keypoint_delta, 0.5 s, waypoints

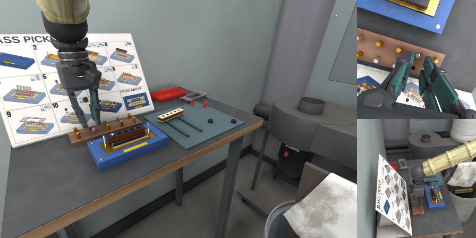R -246 219 453, 1 100 0, -80 1 -61, 21. Camera 274, 0 44 90, 100 -1 0

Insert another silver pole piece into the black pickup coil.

R502518502499501500499501500
